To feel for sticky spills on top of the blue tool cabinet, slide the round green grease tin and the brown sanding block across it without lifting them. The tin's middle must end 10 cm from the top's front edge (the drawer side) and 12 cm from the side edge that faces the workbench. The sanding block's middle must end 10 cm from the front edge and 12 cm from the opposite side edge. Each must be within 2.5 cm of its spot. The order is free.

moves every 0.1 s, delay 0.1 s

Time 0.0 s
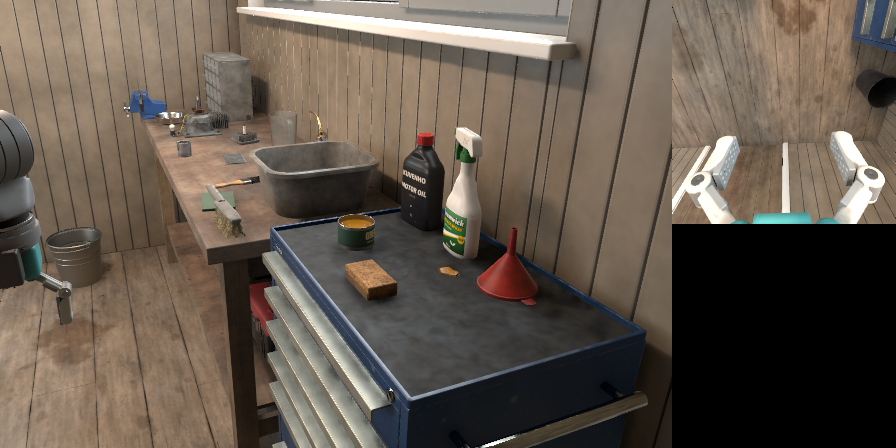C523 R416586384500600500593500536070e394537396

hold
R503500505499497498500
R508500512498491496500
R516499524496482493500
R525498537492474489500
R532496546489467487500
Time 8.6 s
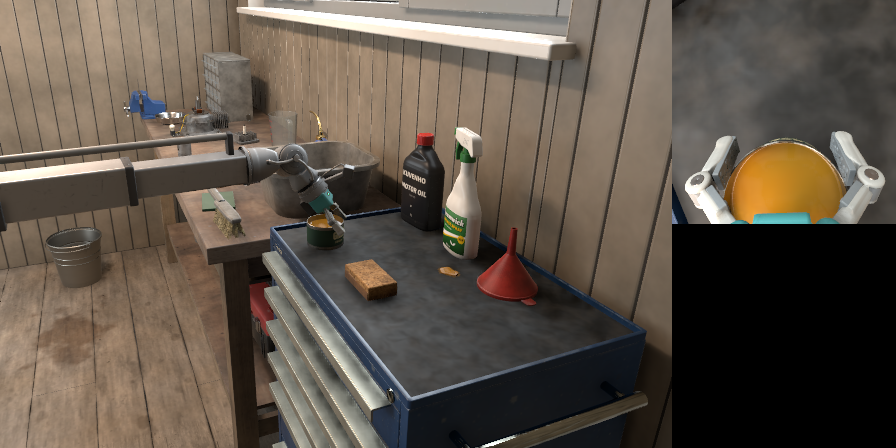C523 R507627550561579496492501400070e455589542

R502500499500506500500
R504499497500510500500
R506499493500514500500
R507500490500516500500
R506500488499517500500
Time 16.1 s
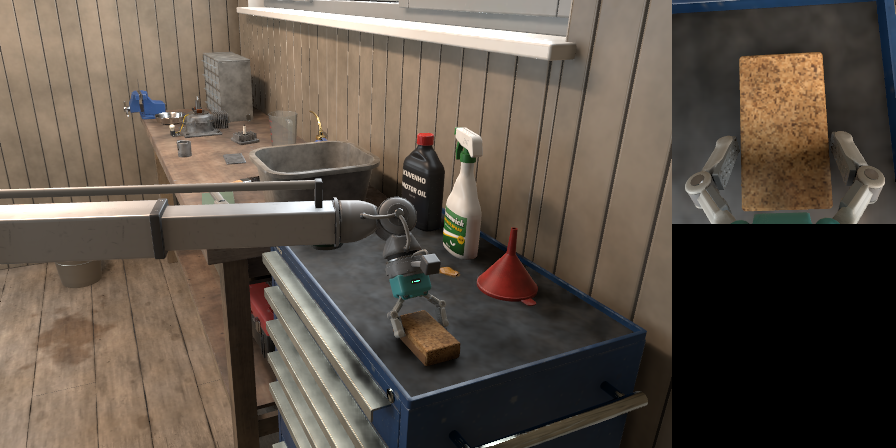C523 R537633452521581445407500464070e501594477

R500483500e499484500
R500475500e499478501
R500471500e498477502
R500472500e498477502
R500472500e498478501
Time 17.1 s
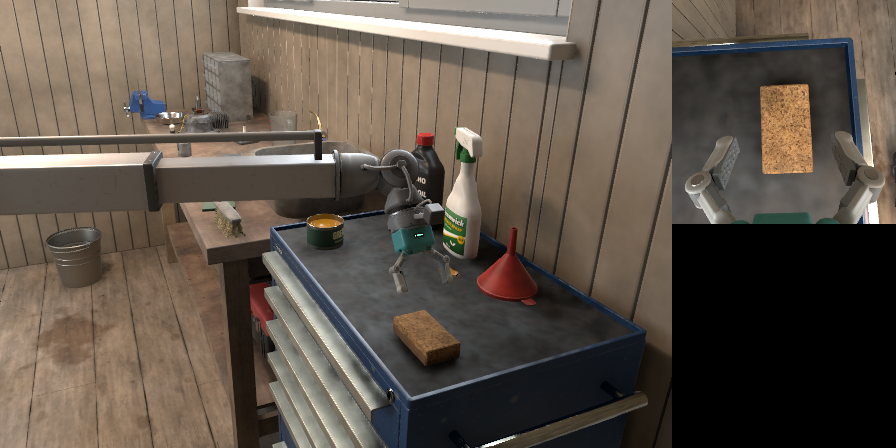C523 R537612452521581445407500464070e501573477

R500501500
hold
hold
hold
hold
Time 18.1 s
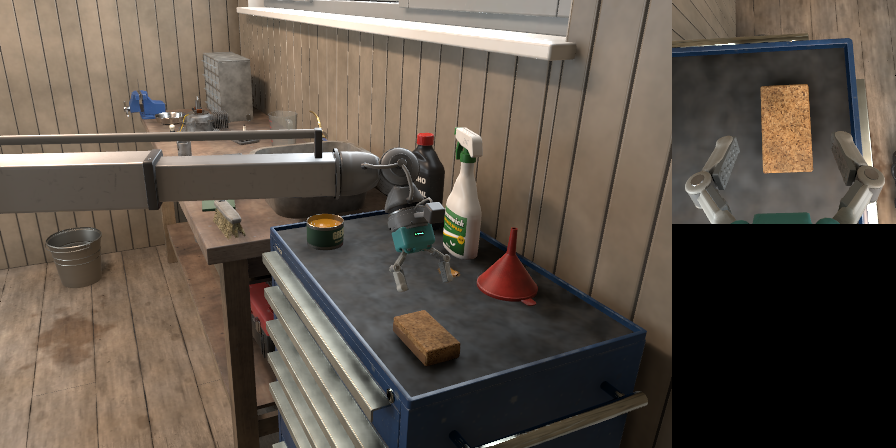C523 R537612452521581445407500464070e501573477

hold
hold
hold
hold
hold
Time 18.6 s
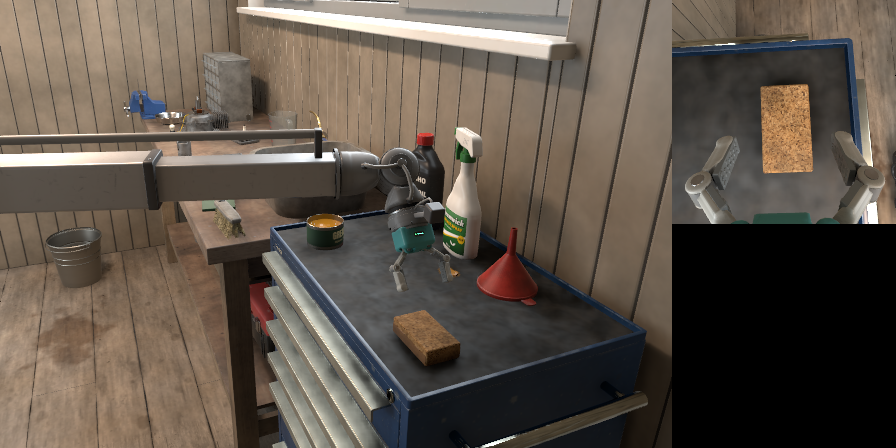C523 R537612452521581445407500464070e501573477

done
